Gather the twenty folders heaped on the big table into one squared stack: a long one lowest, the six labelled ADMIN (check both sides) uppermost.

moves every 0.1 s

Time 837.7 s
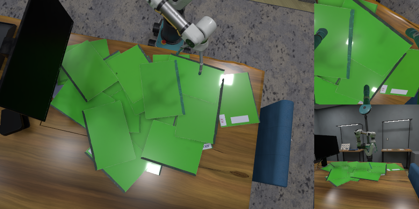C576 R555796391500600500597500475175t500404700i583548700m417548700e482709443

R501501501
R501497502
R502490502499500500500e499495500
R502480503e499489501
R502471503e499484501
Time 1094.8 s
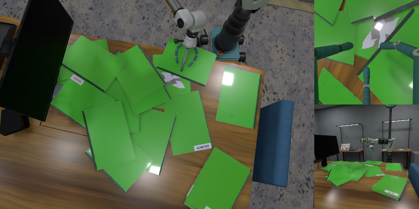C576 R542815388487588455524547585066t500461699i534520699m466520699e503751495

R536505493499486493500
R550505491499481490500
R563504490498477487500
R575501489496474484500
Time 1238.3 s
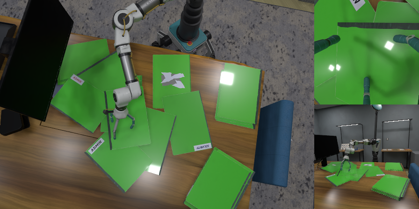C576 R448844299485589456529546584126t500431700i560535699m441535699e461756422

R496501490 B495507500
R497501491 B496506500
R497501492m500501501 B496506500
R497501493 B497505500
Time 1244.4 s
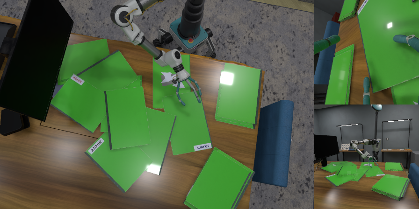C576 R559841344547546425476589539126t500431700i560535699m440535699e460759433

B496523471
B494530461
B493537453
B492543445
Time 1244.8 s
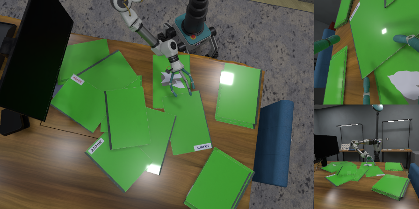C576 R547841358537546419481589542126t500431700i560535699m440535699e459759456

B492548438
B491552432
B491555427
B491558424
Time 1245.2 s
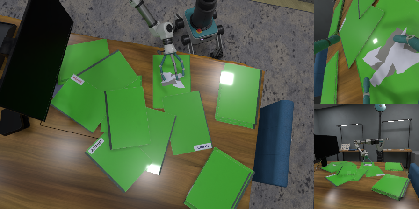C576 R529841384519546413490589545126t500431700i560535699m440535699e463759496

B491560422
B490561421
B491560422
B491559424
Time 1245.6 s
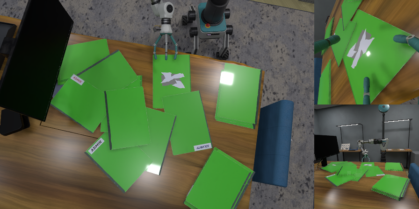C576 R516841416498546411501589546126t500431700i560535699m440535699e479759541

B491556426
B491553431
B492549437
B493544443
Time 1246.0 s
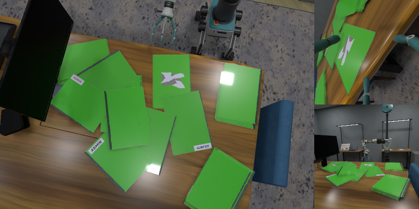C576 R511841446479546414511589545126t500431700i560535699m440535699e502759577

B493537450
B494531459
B495524469
B497517478
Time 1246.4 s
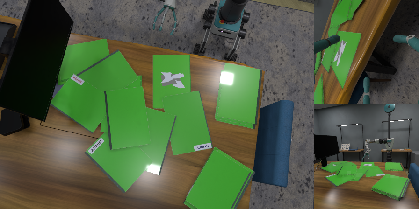C576 R512841463469546417516589543126t500431700i560535699m440535699e519759596

B498509488
hold
hold
hold
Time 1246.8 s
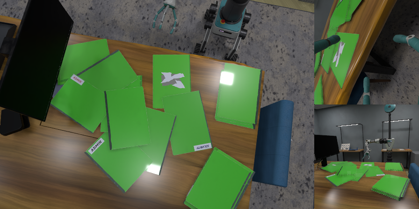C576 R511841465468546417517589543126t500431700i560535699m440535699e522759599

hold
hold
R491495505502500500500
R477492511504500499500
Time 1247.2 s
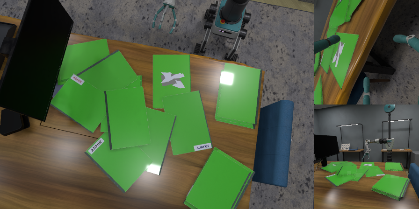C576 R509841465468547418517588544126t500431700i560535699m440535699e522759599

R458486519507501498500
R446483525509501496500
R438480528510501496500
R436479529510501496500
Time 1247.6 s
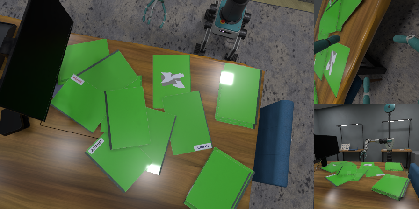C576 R491836474470557423521582553126t500431700i560535699m440535699e525753607

R439480527509501496500
R444481525509501497500
R447482523508501497500
R446481523509501497500
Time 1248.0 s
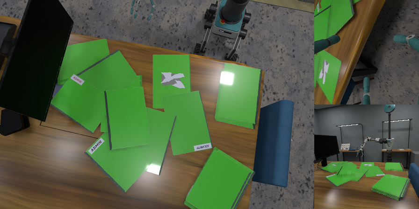C576 R471831483472566430525576561126t500431700i560535699m440535699e527740605

R444481524509501496500
R440480525510501496500
R437479527511502496500
R435479528511502496500
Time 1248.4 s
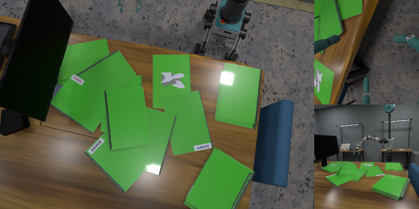C576 R450824492474575439529566569126t500431700i560535699m440535699e526728595

R438480527510502496500
R448483523508501497500
R461487519507501498500
R478492512
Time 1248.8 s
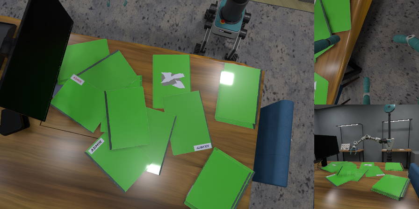C576 R433820499477581447532558575126t500431700i560535699m440535699e523727584

R490496507
hold
R501499502500500500500
hold
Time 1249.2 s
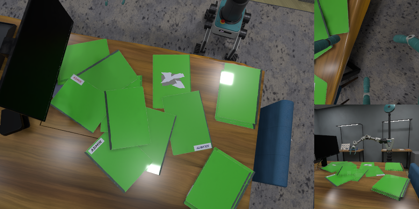C576 R431819500477582447533557575126t500431700i560535699m440535699e523728582

hold
hold
B501499501
B506497504
B514495509
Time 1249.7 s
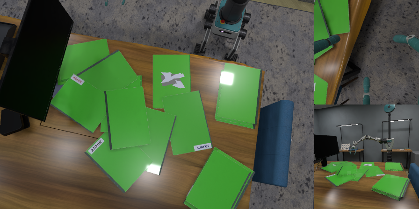C576 R431819499477582447532558575126t500431700i560535699m440535699e522728581

B523493514
R501502499 B530491519
B537489523
B544487527
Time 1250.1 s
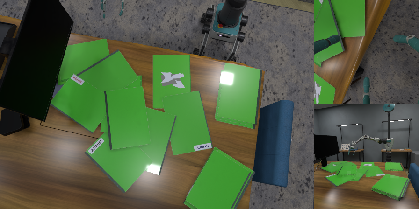C576 R428819475480582446528558577126t500431700i560535699m440535699e514728562

B550486531
B555485534
B559483537
B562482540
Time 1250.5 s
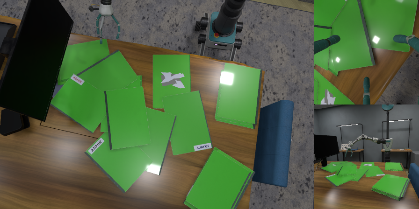C576 R425819429486582444520557579126t500431700i560535699m440535699e502728525

B564482541
B566482542
B567482542
B567482542
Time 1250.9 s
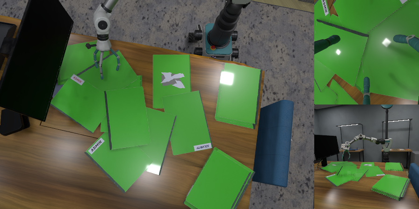C576 R429819374493582443510557581126t500431700i560535699m440535699e493728479

B566482541
B563482540
B560483538
B556484536
